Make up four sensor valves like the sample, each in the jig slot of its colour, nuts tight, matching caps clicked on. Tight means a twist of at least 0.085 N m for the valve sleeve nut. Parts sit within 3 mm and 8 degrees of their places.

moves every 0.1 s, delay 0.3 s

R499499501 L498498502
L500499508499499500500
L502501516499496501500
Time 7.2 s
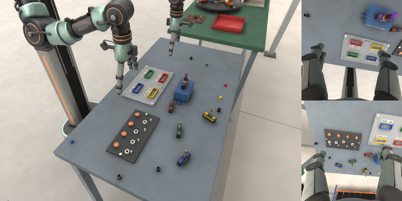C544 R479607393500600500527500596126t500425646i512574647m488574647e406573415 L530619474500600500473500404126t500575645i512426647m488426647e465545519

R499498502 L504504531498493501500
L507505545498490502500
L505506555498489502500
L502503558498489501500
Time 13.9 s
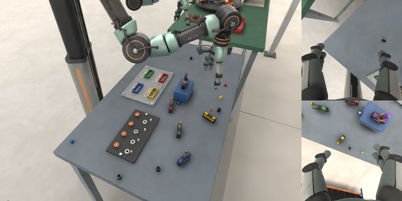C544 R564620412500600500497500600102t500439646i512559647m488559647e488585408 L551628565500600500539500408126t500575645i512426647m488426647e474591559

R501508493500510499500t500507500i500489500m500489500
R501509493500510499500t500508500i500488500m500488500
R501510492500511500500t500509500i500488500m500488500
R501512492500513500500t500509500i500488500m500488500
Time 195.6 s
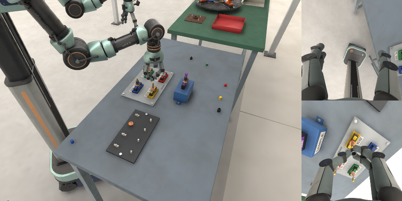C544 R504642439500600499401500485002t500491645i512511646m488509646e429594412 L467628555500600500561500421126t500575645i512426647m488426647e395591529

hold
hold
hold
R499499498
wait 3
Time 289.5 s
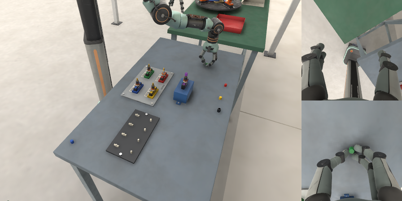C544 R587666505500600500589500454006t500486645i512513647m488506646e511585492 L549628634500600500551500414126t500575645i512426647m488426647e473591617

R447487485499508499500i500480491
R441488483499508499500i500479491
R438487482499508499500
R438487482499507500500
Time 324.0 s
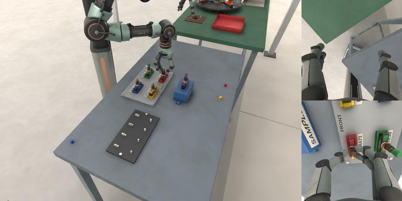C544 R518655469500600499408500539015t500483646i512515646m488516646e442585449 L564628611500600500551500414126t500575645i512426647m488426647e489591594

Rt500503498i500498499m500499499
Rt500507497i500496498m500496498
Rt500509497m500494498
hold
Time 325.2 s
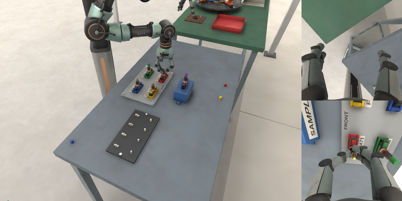C544 R519655469500600499408500539004t500490645i512509646m488513647e443585449 L564628611500600500551500414126t500575645i512426647m488426647e489591594

R498500499500556500500m500489496
R498500500500556500500i500498500
R498499500500556500500
R498499500500556500500
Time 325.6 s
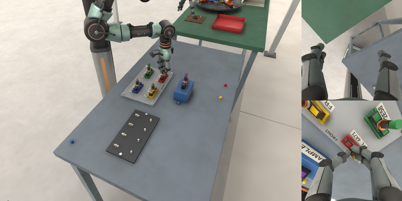C544 R518655469500600499468501595003t500490645i512507645m488513646e443585448 L564628611500600500551500414126t500575645i512426647m488426647e489591594

R498500500500556500500
R498500501500556499500
R499500501500556499500
R499499501501557500500
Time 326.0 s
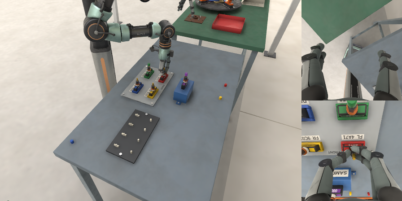C544 R518655469499600500559501581003t500490645i512507645m488513646e442585448 L564628611500600500551500414126t500575645i512426647m488426647e489591594

R499499501501557500500
R499500501500557500500
R499500501500555500500
R499500500500556500500
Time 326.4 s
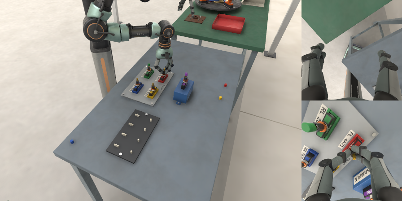C544 R517655469499600501600500509003t500490645i512507645m488513646e442584448 L564628611500600500551500414126t500575645i512426647m488426647e489591594

R499500500500556500500
R500500500500555500500
R500500500500557500500
R500500499500557500500
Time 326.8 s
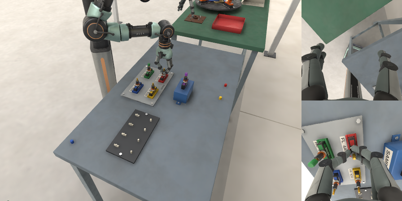C544 R518655470500600501579501439002t500490645i512507645m488513646e442585448 L564628611500600500551500414126t500575645i512426647m488426647e489591594

R500500499500556500500
R500500499500556500500
R500500499500557500500
R500500499500557500500
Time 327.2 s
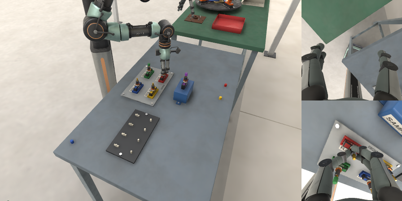C544 R518655470501600500497500400002t500490645i512507645m488512646e442585449 L564628611500600500551500414126t500575645i512426647m488426647e489591594

R500500499500555500500t500508497i500499500
R499500499500538500500t500503499i500499500m500495498
Rt500499500i500501500m500501500
R499499500500485500500t500498500i500502500m500502500
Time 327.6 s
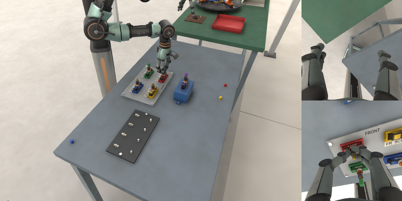C544 R519655470500600500422500437002t500490645i512507645m488513646e442585450 L564628611500600500551500414126t500575645i512426647m488426647e489591594

R499499500500459500500t500498500i500504500m500503500
R498499501500446500500t500497500i500504500m500503500
R498499501500442499500
R498499500500442499500i500502500m500501500
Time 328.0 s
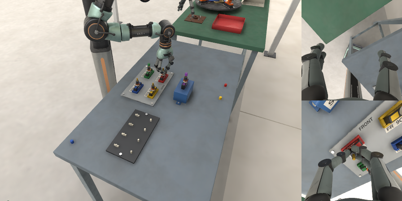C544 R519655470500600500420500440006t500487645i512508645m488514647e442585450 L564628611500600500551500414126t500575645i512426647m488426647e489591594

R498500500500442500500m500499500
R498500500500442500500
R498499500500441500500
R498499499500443500500
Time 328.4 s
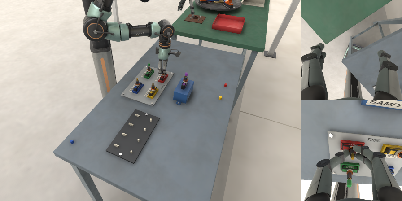C544 R518655470501600500482500402012t500485645i512511645m488517647e441585450 L564628611500600500551500414126t500575645i512426647m488426647e489591594

R499499499500442500500
R499499499500443500500
R499499499500442500500
R499500498500441500500
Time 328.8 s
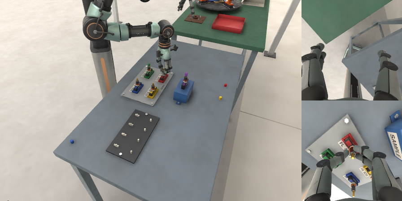C544 R518655470500600501572500430012t500485645i512512645m488516647e442585449 L564628611500600500551500414126t500575645i512426647m488426647e489591594

R499500498500443500500i500501500
R499499499500443500500t500499500i500502501
R500499499500443500500
R500499499500443500500i500502500
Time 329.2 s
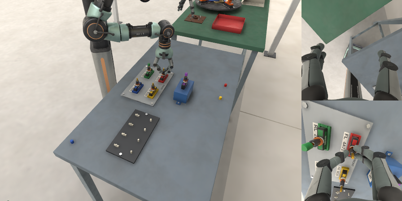C544 R517655469500600501600500500012t500485645i512512645m488516647e442584448 L564628611500600500551500414126t500575645i512426647m488426647e489591594

R500500499500442500500i500501500
R500500499500442500500
R500499500500442500500i500501500
R500499500500442500500t500499500
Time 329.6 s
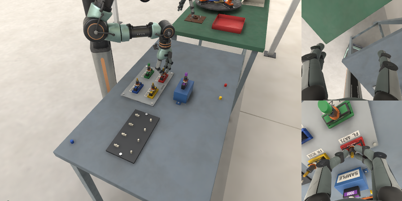C544 R518655469499600500557500582014t500484645i512514646m488516647e443585447 L564628611500600500551500414126t500575645i512426647m488426647e489591594

R500499500500442500500t500501500i500499500m500498500
R500500500500444500500t500505500i500496500m500495500
R500500501500444500500
R500499501500460499500t500505500i500496500m500495500
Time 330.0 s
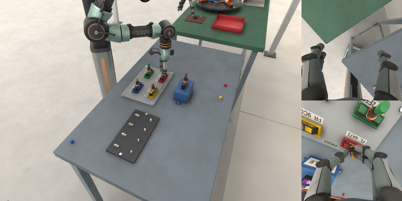C544 R518655469499600500474500597014t500484645i512515646m488516647e443585448 L564628611500600500551500414126t500575645i512426647m488426647e489591594

R499499500500481499500t500501500i500501500m500499500
Rt500504498i500497499m500497499
Rt500508496i500494497m500495497
Rt500511495i500491497m500492497
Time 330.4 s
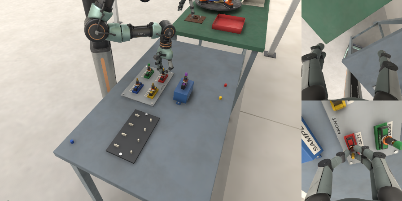C544 R519655469500600500420500561008t500487646i512512647m488512647e443585448 L564628611500600500551500414126t500575645i512426647m488426647e489591594

Rt500510496m500493497
hold
Ri500492497
R499500499
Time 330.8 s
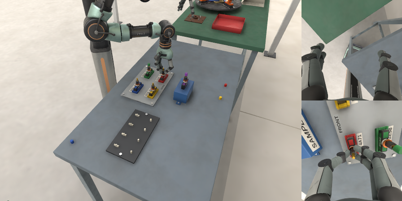C544 R518655469500600500418500557005t500489645i512512646m488511646e442585448 L564628611500600500551500414126t500575645i512426647m488426647e489591594

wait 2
R499500499500523500500t500511495i500490496m500492497
R498500499500545500500t500515493i500487495m500489495
R498500499500547500500m500488495
R498499499500539500500
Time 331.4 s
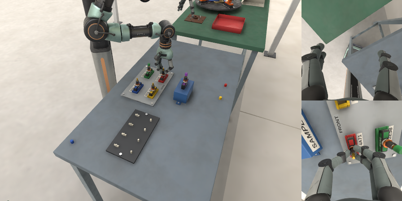C544 R519655469500600500421500561005t500489645i512512646m488511646e443585448 L564628611500600500551500414126t500575645i512426647m488426647e489591594

R499499499500535500500
R499500500500534500500
R499500500500534500500m500490496
R498499500500535500500t500514493i500488495m500489496
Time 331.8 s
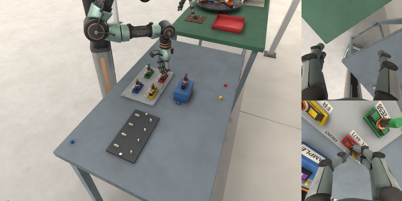C544 R518655469500600499468500595004t500489645i512511646m488510646e443585448 L564628611500600500551500414126t500575645i512426647m488426647e489591594

R498499500500535500500
R498499500500535500500
R498499500500534500500
R499499500500534500500
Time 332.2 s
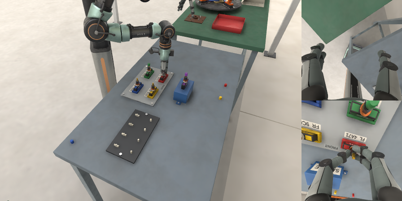C544 R518655469499600499519501598001t500491644i512509646m488509646e443585448 L564628611500600500551500414126t500575645i512426647m488426647e489591594

R499499500500535500500
R499499500500535500500
R498499501500534499500
R498500501500534499500
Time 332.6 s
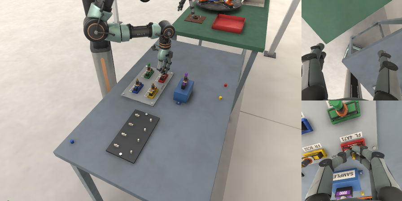C544 R518655469499600500571501571001t500491644i512509646m488509646e443585448 L564628611500600500551500414126t500575645i512426647m488426647e489591594

R499499501500535500500
R499499500500535500500
R499500500500534500500
R499499500500533500500i500490495m500487494
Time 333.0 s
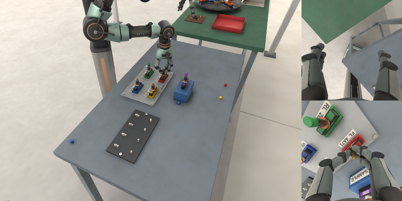C544 R517655469500600500596500527001t500490644i512509645m488510646e442585448 L564628611500600500551500414126t500575645i512426647m488426647e489591594

R499499500500526500500
R499500499500487500500
R499500499
hold
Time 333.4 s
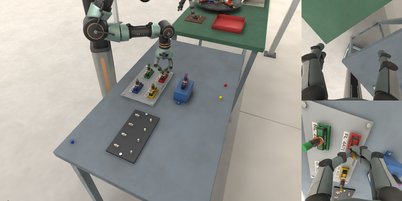C544 R517655469500600500598501478002t500490644i512508645m488511647e442585448 L564628611500600500551500414126t500575645i512426647m488426647e489591594

hold
hold
Rt500507497i500495498m500493497
R499499500t500501500i500499500m500499500
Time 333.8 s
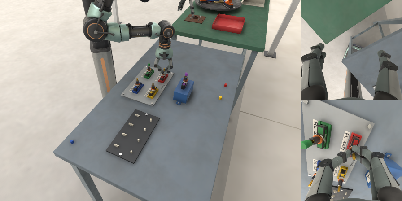C544 R517655469499600500600501494001t500491644i512508645m488510646e442585448 L564628611500600500551500414126t500575645i512426647m488426647e489591594

Rt500499500i500501500m500502500
Rt500498500i500503500m500503500
Rt500497500i500504500m500504500
Rt500494500i500506500m500505500
Ri500508501
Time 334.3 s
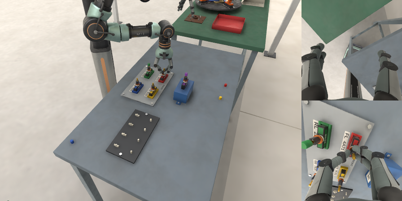C544 R517655469499600500600501494006t500488645i512510646m488513647e442585448 L564628611500600500551500414126t500575645i512426647m488426647e489591594

Rt500496500i500508501m500504500
Ri500506501m500501500
Ri500501501
hold
